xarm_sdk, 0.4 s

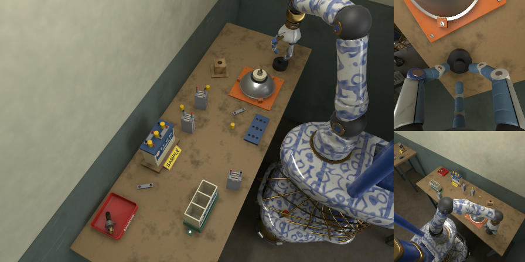R 370 -316 85, 0 -1 -100, 56 -83 1, 43, tips 0 -30 146, 25 15 146, -25 15 146. Base. Camera 253 745 1043, 25 -47 -85, -90 -44 -2
arm.set_servo_cartesian([370.3, -316.4, 84.9, 179.6, 0.0, 34.4])
arm.set_gripper_position(256)
arm.move_thumb(0.0, -29.7, 146.3)
arm.move_index(25.2, 14.7, 146.2)
arm.move_middle(-25.4, 14.8, 146.5)
base.move(0.0, 0.0, 0.0)

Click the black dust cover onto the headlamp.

arm.set_servo_cartesian([369.4, -317.1, 56.2, 179.5, 0.0, 34.3])
arm.move_thumb(0.0, -29.6, 146.1)
arm.move_index(25.6, 14.9, 146.3)
arm.move_middle(-26.2, 15.1, 146.1)
base.move(0.1, -0.1, 0.0)
